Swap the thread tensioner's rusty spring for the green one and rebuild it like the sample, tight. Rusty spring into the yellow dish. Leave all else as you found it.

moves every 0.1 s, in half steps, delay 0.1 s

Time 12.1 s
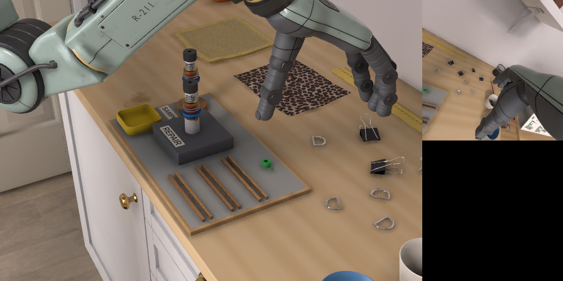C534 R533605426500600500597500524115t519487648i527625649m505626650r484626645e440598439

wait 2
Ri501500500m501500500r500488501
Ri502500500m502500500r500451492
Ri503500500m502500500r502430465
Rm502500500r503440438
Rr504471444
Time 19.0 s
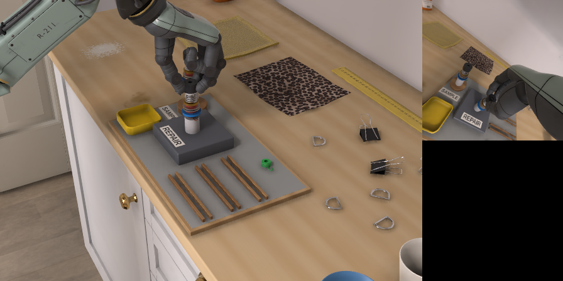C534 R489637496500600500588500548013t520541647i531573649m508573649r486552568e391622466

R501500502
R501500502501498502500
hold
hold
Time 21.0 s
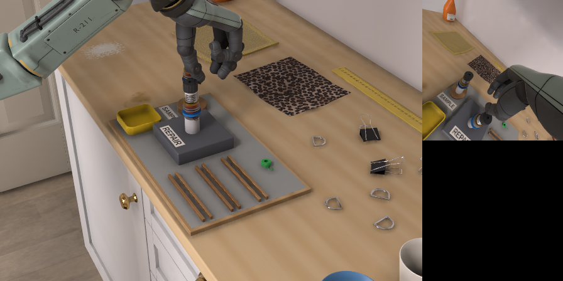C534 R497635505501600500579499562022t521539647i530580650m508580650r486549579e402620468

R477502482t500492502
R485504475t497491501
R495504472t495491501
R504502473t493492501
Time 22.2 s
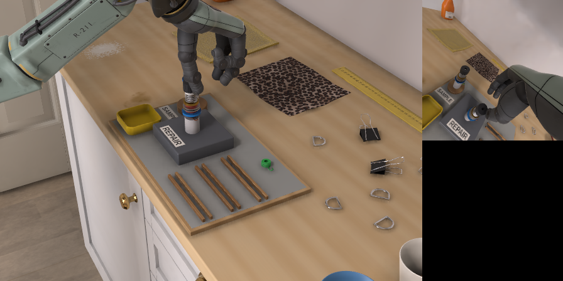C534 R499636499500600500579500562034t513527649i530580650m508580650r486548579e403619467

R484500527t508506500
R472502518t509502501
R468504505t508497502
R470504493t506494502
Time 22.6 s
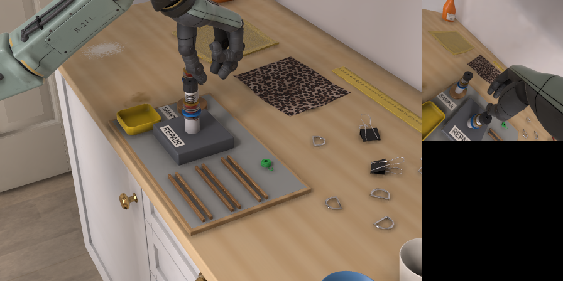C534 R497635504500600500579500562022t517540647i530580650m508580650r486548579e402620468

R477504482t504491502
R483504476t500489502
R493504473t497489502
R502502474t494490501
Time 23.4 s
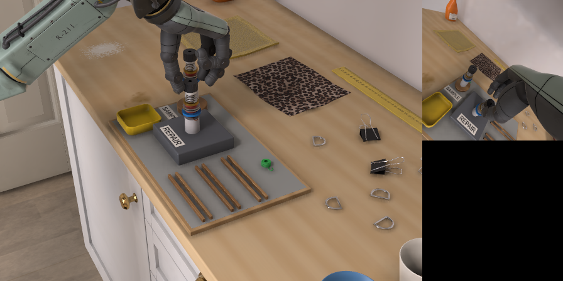C534 R492636499500600500579500561036t521525649i530580650m508580650r486548579e397621466

R502500499t497504500
R509500495t499505500
R518500492t500506500
R524500496t501507499
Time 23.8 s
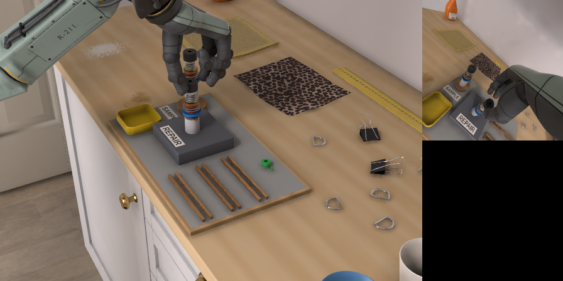C534 R493636498500600500579500561035t516526649i530580650m508580650r486548579e398621466

R527500504t501508499
R524500515t502509499
R517498524t503509499
R505500528t505508499
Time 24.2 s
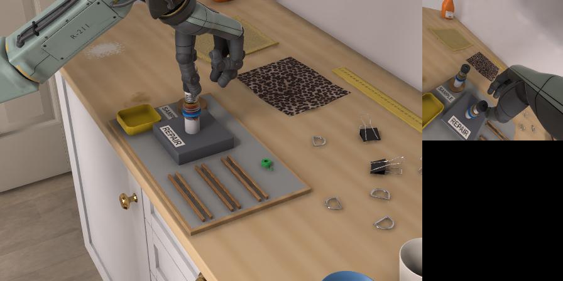C534 R498636498500600500579500561032t515529649i530580650m508580650r486548579e403620467

R495500529t506506499
R484500527t507502500
R474500517t507498501
R470502504t506495501
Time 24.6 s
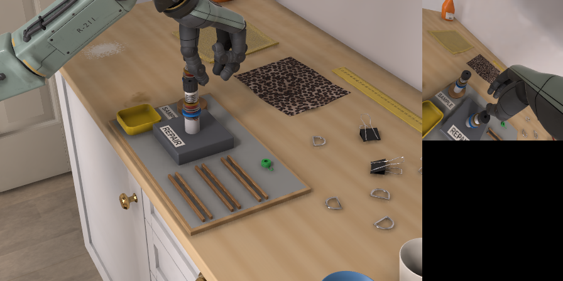C534 R498635504500600500579500562022t518539647i530580650m508580650r486548579e403619468

R470502493t503493501
R478500484t500492501
R486502477t498491502
R495502474t496491502
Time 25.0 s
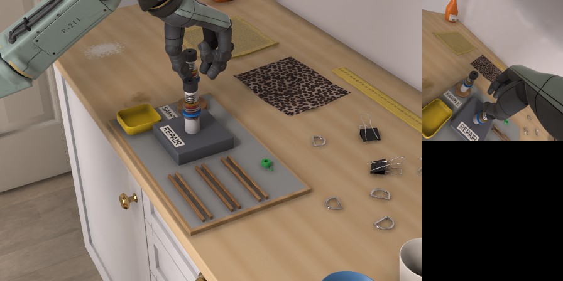C534 R492635503500600500579500561024t525538647i530580650m508580650r486548579e398621467

R504502473t494492501
R515502476t491494500
R523500482t491498500
R527500493t492502499
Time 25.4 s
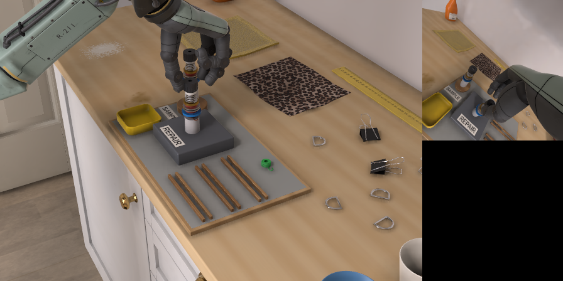C534 R492636498500600500579500561036t524526649i530580650m508580650r486548579e398621466

R527500504t495505499
R522500514t498507499
R516498522t501507500
R507500527t503508500
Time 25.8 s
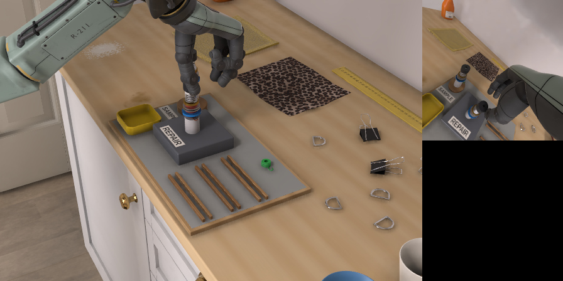C534 R498636498500600500579500561035t514526649i530580650m508580650r486548579e403620467

R497500528t505506500
R483500525t508505500
R472500518t509501500
R468502507t509496501
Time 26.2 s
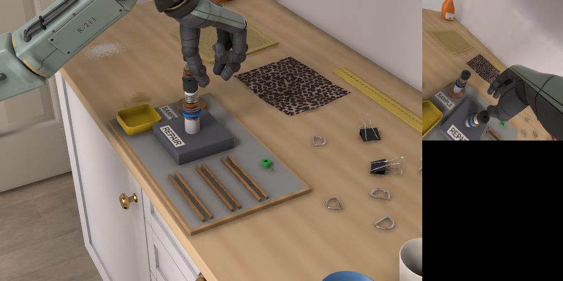C534 R498635503500600500579500562024t513538647i530580650m508580650r486548579e403619468

R468502494500502500500t507493502
R475502483t504490502
R485502475t500489502
R495504472t497489501
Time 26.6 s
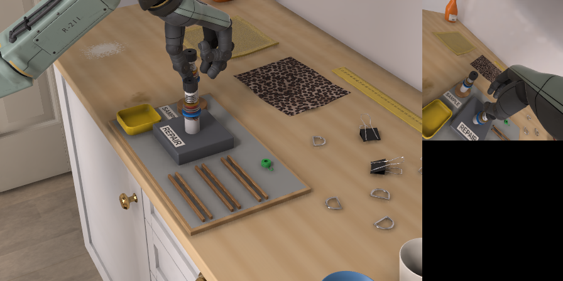C534 R492635504500600500579500561023t525538648i530580650m508580650r486548579e398621468

R504502473t495491501
R513500477t492494501
R521500482t492499500
R525500494t492503500
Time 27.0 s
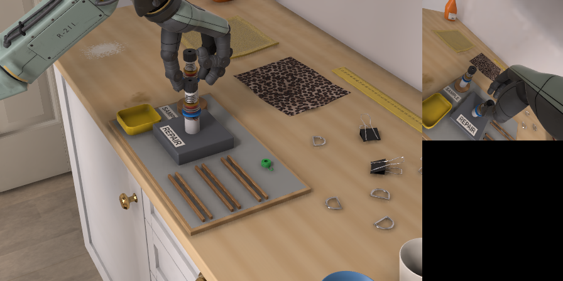C534 R493635498500600500579500561036t525525650i530580650m508580650r486548579e398621466

R527500504t494506499
R523500513t496508499
R518500521t500510499
R507500527t503511499
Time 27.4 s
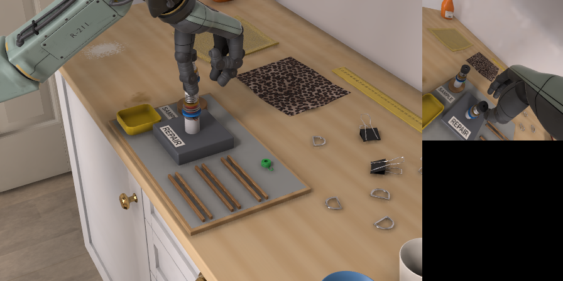C534 R498635498500600500579500561037t514524649i530580650m508580650r486548579e403620467

R497500528t506510499
R484500527t508507499
R472500518t509502500
R468500505t508497501
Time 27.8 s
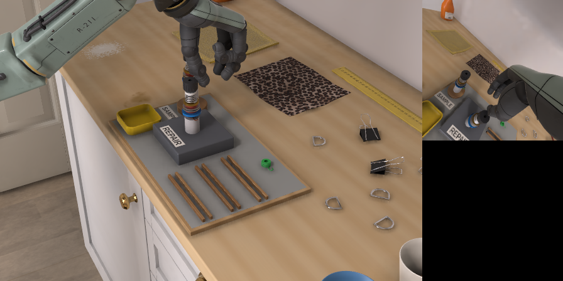C534 R498635503500600500579500561023t514538647i530580650m508580650r486548579e403619468

R470502493t506494501
R477502482t503492502
R485502475t500492501
R495502474t497493501
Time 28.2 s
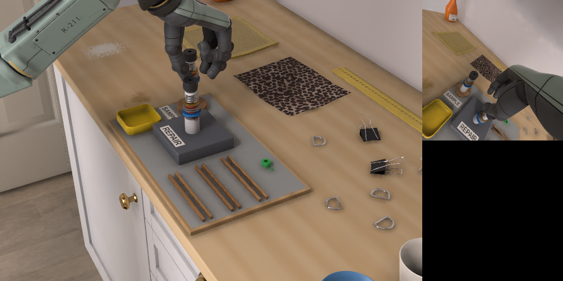C534 R492635503500600500579500561025t525537648i530580650m508580650r486548579e398621467

R505500477t495496501
R506500485t494499500
Rt494502500
Rt496504499
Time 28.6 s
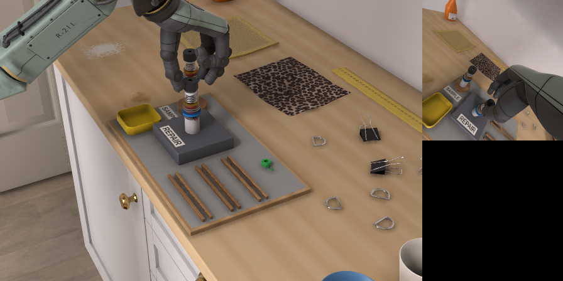C534 R492635499500600500579500561035t522527649i530580650m508580650r486548579e397621466

hold
Rt499505499
Rt500506499
R504500499t500507499
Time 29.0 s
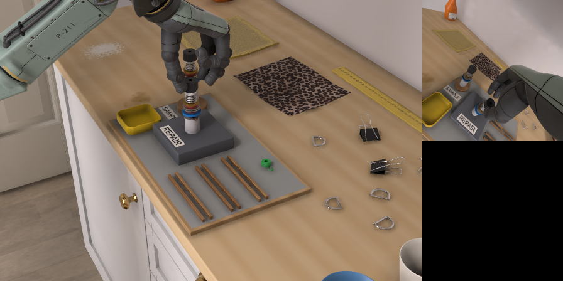C534 R492635498500600500579500561034t518527649i530580650m508580650r486548579e397621466

R513500495t501507499
R518498490t501508499
R506498485t502508499
R492500488t503508499
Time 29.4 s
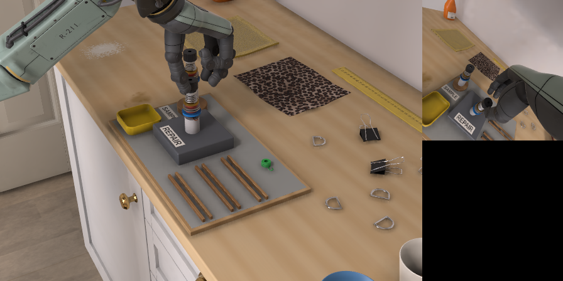C534 R494635497500600500579500561033t517529649i530580650m508580650r486548579e399620466

R478504499
R475504506
R484502508t501501500
Rt500497501
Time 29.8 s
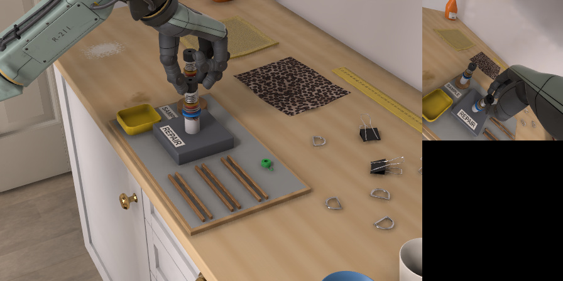C534 R490635496500600500579500561025t520536648i530580650m508580650r486548579e395621466

Rt500496501
Rt500499501i500497500m500498500
Rt500504500i500494500m500495500
Rt500505500i500494500
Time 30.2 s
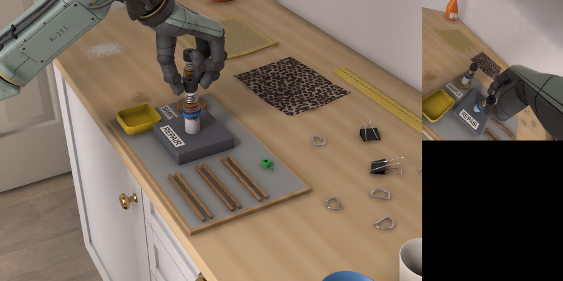C534 R490636497500600500579500561028t520533649i530580650m508580650r486548579e395621466

Rt500506500i500493500m500495500
Rt499500500i500498500m500495500
Rt500499500i500499499m500495500
Rt500505498i500495498m500498499
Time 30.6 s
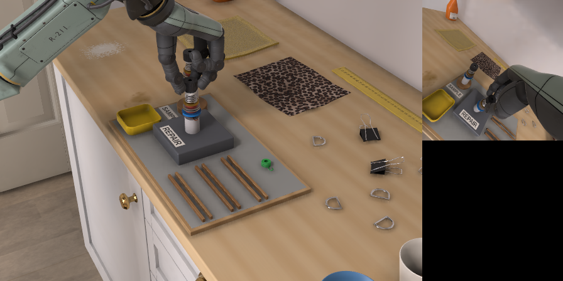C534 R490636497500600500579500561018t519537649i531574651m508574650r486548579e395621466

Rt501513497i499491498m500497498r500500498
Rt502519494i498489497m500494496r500500496
Rt502515496i498491498m500495498
Rm499494498r500500496
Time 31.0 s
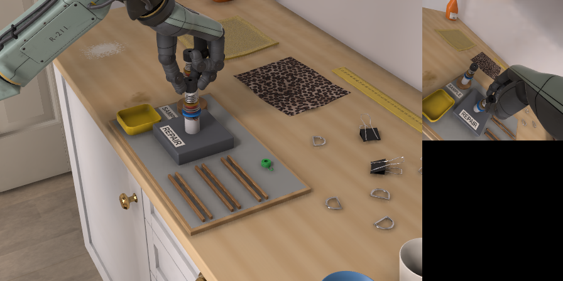C534 R490636497500600500579500561016t519538649i531573651m508573650r486548577e395621466

Rr500500497
Rr500500497
Rr500501497
hold
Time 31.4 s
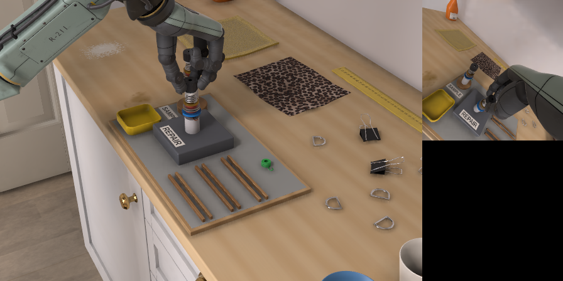C534 R490636497500600500579500561016t519538649i531573651m508573650r486549573e395621466

R499498498r500501497
R499496498
R500494500t502515496i498490497m500494497r500501497
Rt502517495i498489496m500493497
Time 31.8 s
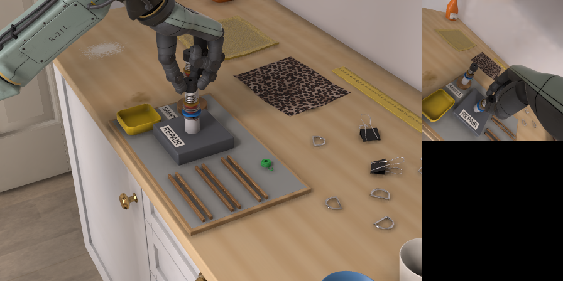C534 R490636497500600500579500561016t519539649i531573651m508573650r486550570e395621466

Rt503519494i498488496m500492496r500502498
R499494498t503520494
hold
R500500500t502514496i499491497m500496498
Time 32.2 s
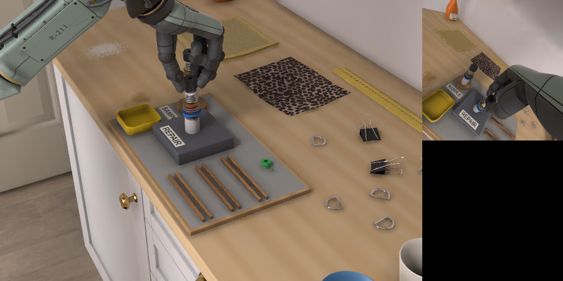C534 R490635496500600500579500561015t519539649i531573651m508572649r486552567e395621466

hold
R500492500
R499480498
R503478484500502500500
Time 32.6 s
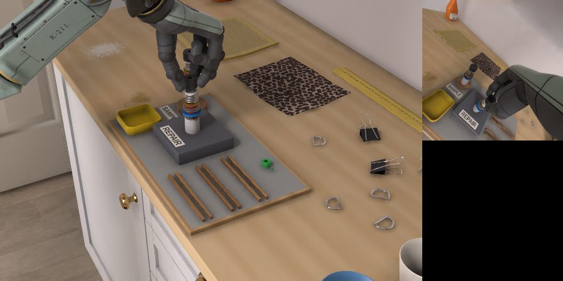C534 R490634496500600500579500561015t520539649i532573651m508573649r486552567e396621466

R509486463500504500500
R515494440500506500500
R521498419500510500500
R520514415500510500500
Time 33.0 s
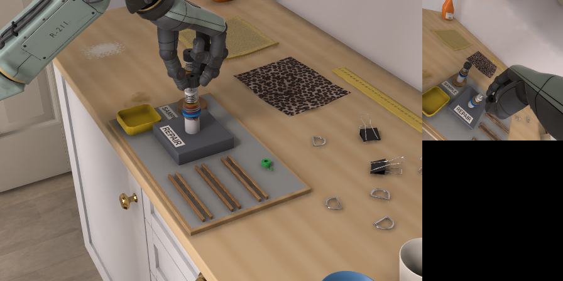C534 R492631489500600500581500559015t520539649i532573651m508573649r486552567e398621464

R518538422498510501500t502516495i497489497m500494498
R513562445t502518494i497489496
R507580470500504500500t502519494i497487496m500493497
R502588489
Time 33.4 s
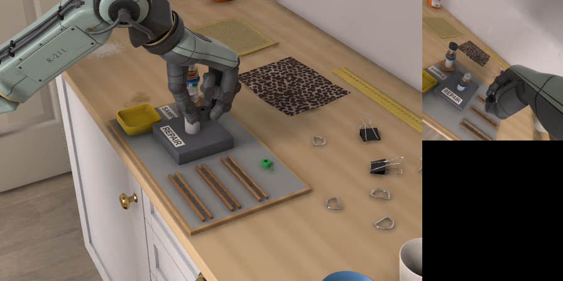C534 R496638472500600500585500553015t520539649i531573651m508573649r486552567e397621461

R499590498
R499574503
R499552503
R501532502
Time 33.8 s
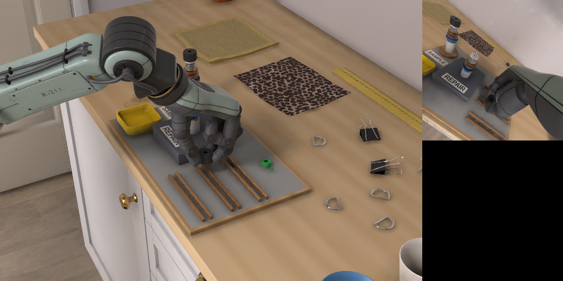C534 R496657471499600501585500552015t520539649i531573651m508573649r486552567e391622462

R501520502t502516495i498488496m499494498
R498512501t501513496i498490496m500496498
hold
hold
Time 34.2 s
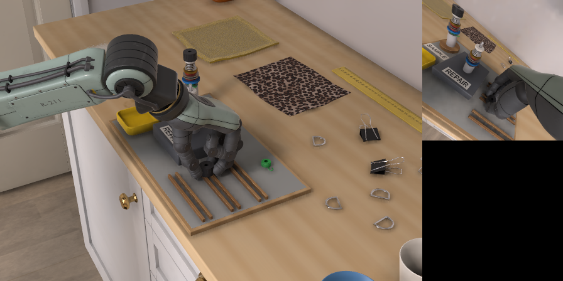C534 R496662471500600500585500552015t520539649i531573651m508573649r486552567e390622462

Ri499490497m500496499
hold
Rt501506499i499496499m500498500
Rt500499500i499500500m500500499
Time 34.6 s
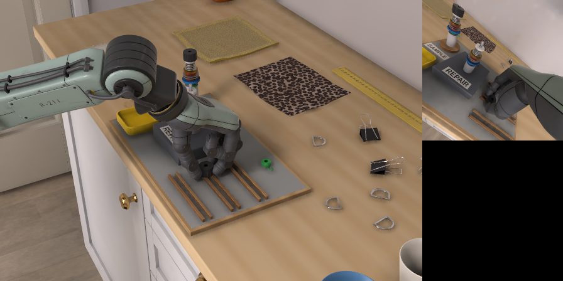C534 R496662471500600500585500552016t519539649i531573650m508573649r486552567e389622462

Ri499501500m500500499
Rm500501500
Rt500500499i500501500m500501500
Rt500499500i500502500m500502500
Rt500497500i500503500m500504500
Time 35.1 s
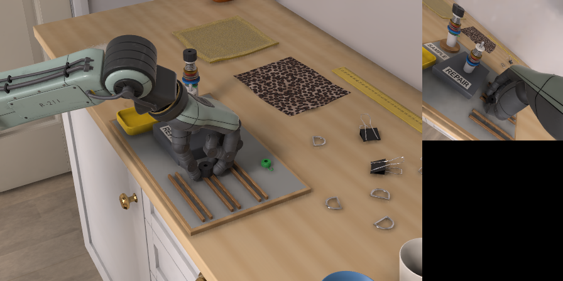C534 R496662471500600500585500552020t519536648i531575651m508575649r486552567e389622462

Rm500503500
Rr500498504
Rt501500500m500499500r500497507
R500490500t500497500i500503500m500503501r500497509
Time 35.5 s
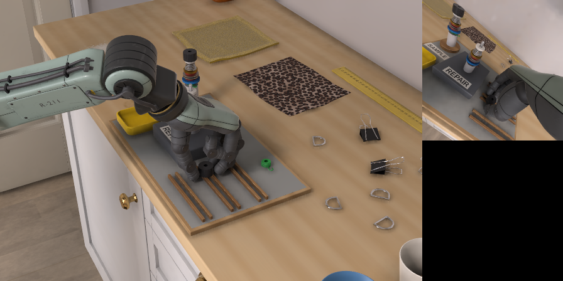C534 R496662471500600500585500552025t519534649i531578650m508578649r486551569e389622462

R500476500t500494500i500507500m500507501r500499507
R501454504t500491500i500510499m500510500r500500505
R499430509t500492500m500508500r500500503
R498416518r500500502
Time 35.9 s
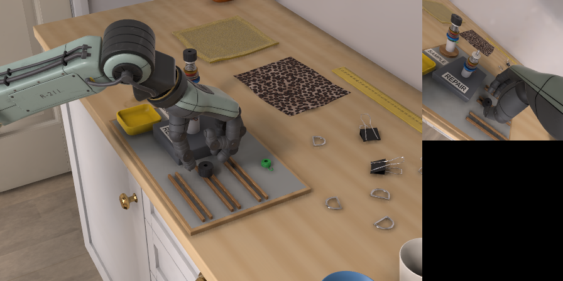C534 R496654471500600500585500552040t519527649i531586650m508585650r486549578e390622462

R495412529
R490418544
R488428557
R484450571
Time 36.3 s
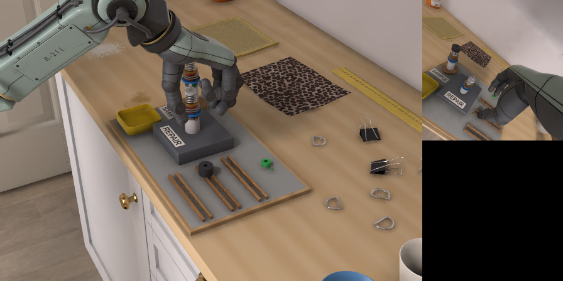C534 R494636479501600500585500552046t519524649i531588650m508588650r486549579e395621462

R481478580
R483496569
R488502544
R495502523
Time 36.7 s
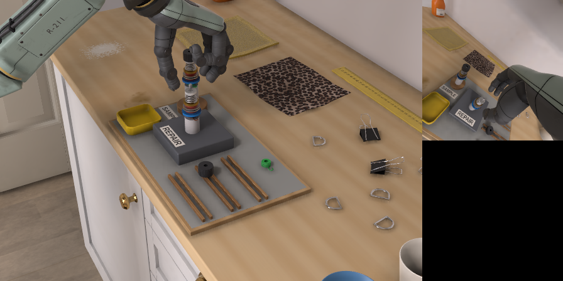C534 R490631494500600500585500552046t519524649i531588650m508588650r486549579e396621466

R499502509
R499502503
hold
hold
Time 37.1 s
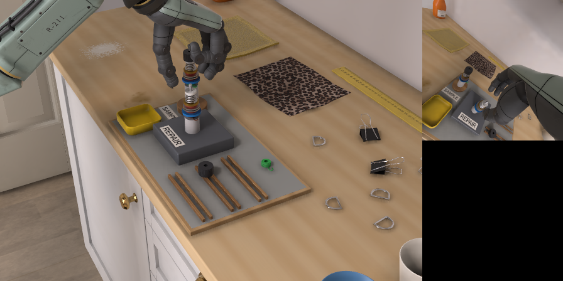C534 R490632496500600500585500552046t519524649i531588650m508588650r486549579e395621466

hold
R500512500t500503500i500499500m500498500
R500526500i500501500m500499500
R500538500t501507499i500499500m500498499r500500499
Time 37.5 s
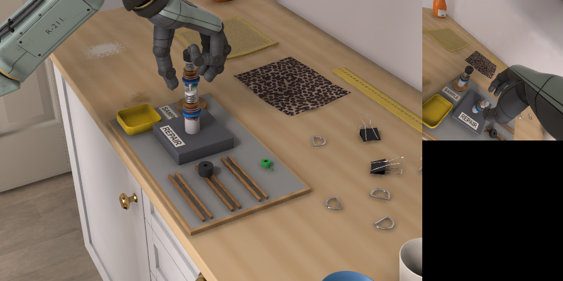C534 R490634497500600500585500552044t519525649i531588650m508587650r486549579e395621466

R500546500t500501500i500498500m500499500r500500501
R500552500t500501500i500500501r500500501
R500550500t500504500i500498500m500497500r500500499
R500540500t500499500m500499500r500499500
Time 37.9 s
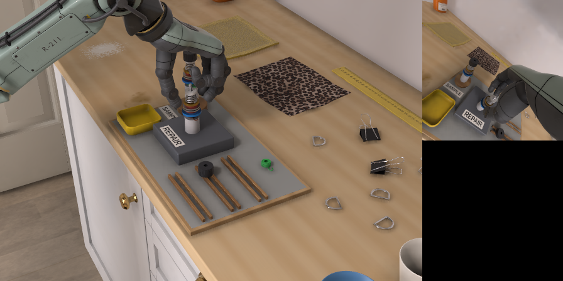C534 R490644497500600500585500552040t520528648i531588650m508586650r486549580e390622465

R498530501i500498500r500499500
R500516500m500501500r500500501
R500504500
hold
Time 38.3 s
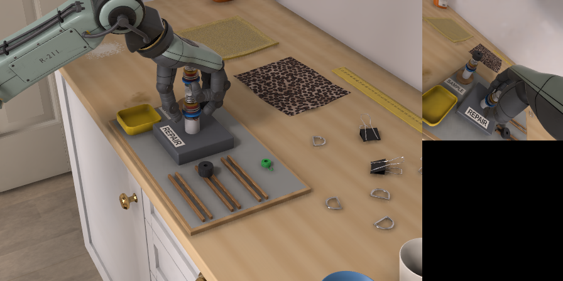C534 R490649497500600500585500552040t519527648i531586650m508585650r486548580e387622465

Rt500501500i500498500m500499500
Rt500505500i500494500m500495500
Rt500508500i500491500m500492500
Rt500510500m500489500
Rt500503500i500494500m500495500
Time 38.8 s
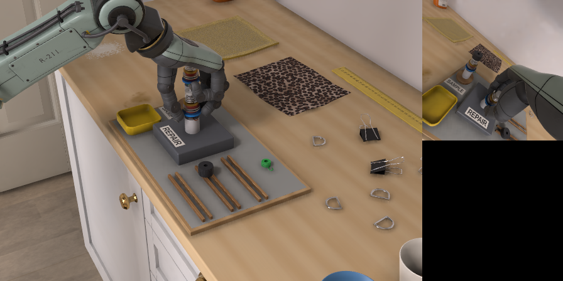C534 R490649497500600500585500552028t519532649i531579650m508580650r486548580e387622465

Rt500500499i500498500m499500500
Rt501505499i499497499m500500499r500500498
Rt501510498i499496498m500498498r500500496
Rt501511498i499495498m500496498
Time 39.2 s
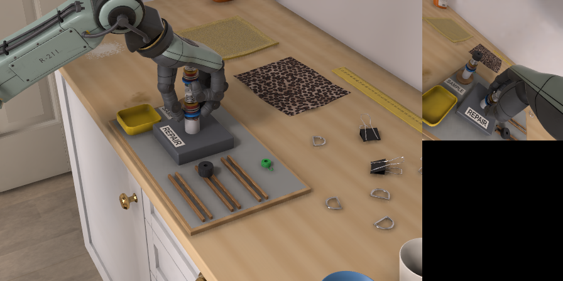C534 R490649497500600500585500552027t519532649i531578650m508578650r486548579e387622465

Ri499493498m500495498r500500496
Rt501510498r500500497
Rm500496499r500500497
Rr500501497
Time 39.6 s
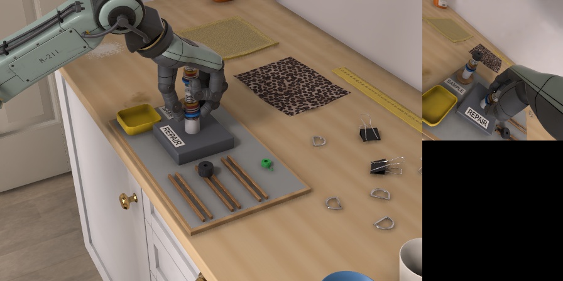C534 R490649497500600500585500552025t519533649i531578650m508577649r486548574e387622465

R500498500
R500490500r500501497
R500480500
R500468500r500501497
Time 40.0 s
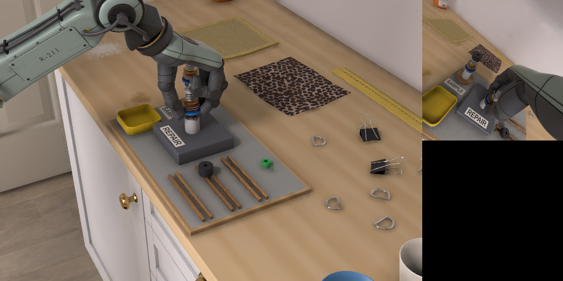C534 R490648497500600500585500552025t519533649i531578650m508577649r486550571e387622465

R500458500
R500454500
R500454500r500501499
R500454500
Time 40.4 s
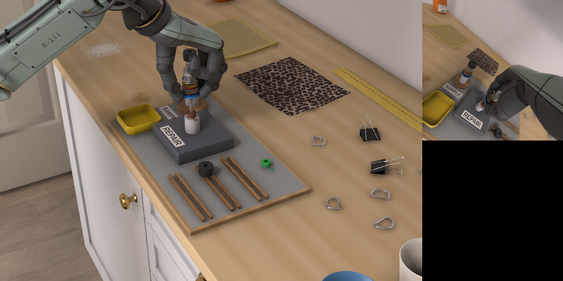C534 R490639497500600500585500552025t519533649i531578650m508577649r486551568e391622466

R501456497
R504468486
R508478468
R512490447
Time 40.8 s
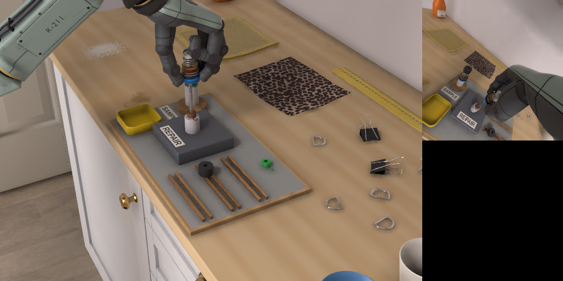C534 R490631494500600500585500552025t519533649i531578650m508577649r486551568e396621466

R517498433
R518504424
R518510424
R515530438498500501500
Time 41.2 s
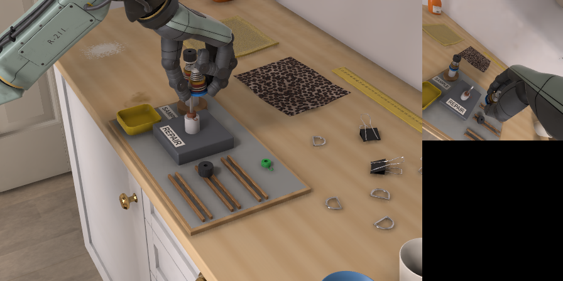C534 R494631479500600501585500552025t519533649i531578650m508577649r486551568e399621463

R510552454
R504564475
R502562493
R500544500
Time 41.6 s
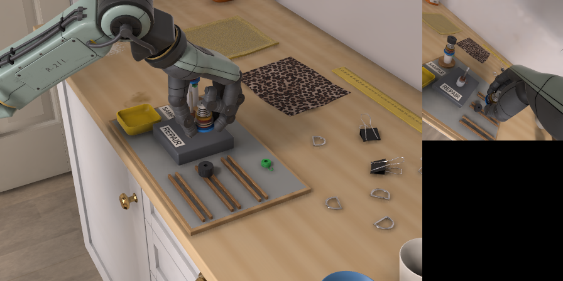C534 R496642471499600500585500553025t519533649i531578650m508577649r486551568e397621461

R498524501
R500512500
hold
hold
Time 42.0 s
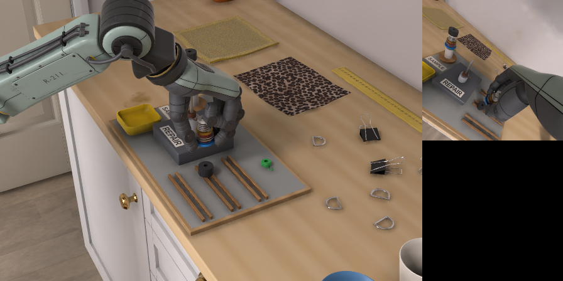C534 R496647471500600500585500552025t519533649i531578650m508577649r486551568e394621461

R500500500
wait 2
R500508500
R500520500
R498534501
